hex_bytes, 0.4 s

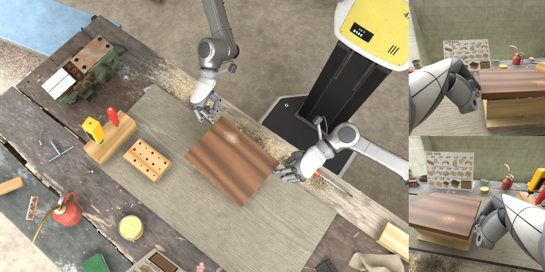R 50 1092 534, 38 84 -39, -73 1 -69, 0, tips 23 48 86, 18 55 135, 7 47 81, -11 43 71. L 255 1098 360, -63 77 6, 44 29 85, 0, tips 22 -48 87, 17 -60 136, 6 -47 81, -11 -43 72. Base. Camera 2055, 2 92 40, 100 -2 0

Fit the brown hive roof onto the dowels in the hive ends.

7E17F7820800800800FFF8008008008008008008008008008008008007E081882E800800800FFF80080080080B8487E7800800800800800800800800800
